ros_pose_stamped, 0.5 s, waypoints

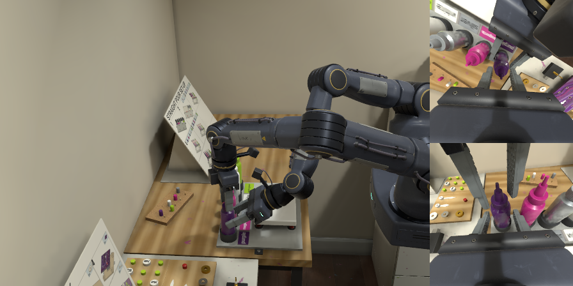R 572 213 84, 84 10 -53, 12 -99 0, 52. L 584 215 138, 0 0 -100, -49 87 0, 39. Base. Camera 293 1318 951, 24 -85 -48, -97 -24 -6
right_pose: {position: {x: 0.5720, y: 0.2132, z: 0.0838}, orientation: {x: -0.874, y: -0.053, z: -0.483, w: 0.029}}
right_gripper: {position: 0.0519}
left_pose: {position: {x: 0.5837, y: 0.2148, z: 0.1380}, orientation: {x: 0.253, y: -0.967, z: -0.002, w: 0.002}}
left_gripper: {position: 0.0388}
base: {forward: 0.0000, left: 0.0000, turn_left: 0.000}

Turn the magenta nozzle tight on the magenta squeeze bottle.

right_pose: {position: {x: 0.5438, y: 0.2088, z: 0.1010}, orientation: {x: -0.874, y: -0.054, z: -0.482, w: 0.029}}
left_pose: {position: {x: 0.5843, y: 0.2140, z: 0.1730}, orientation: {x: 0.719, y: -0.695, z: -0.002, w: 0.004}}
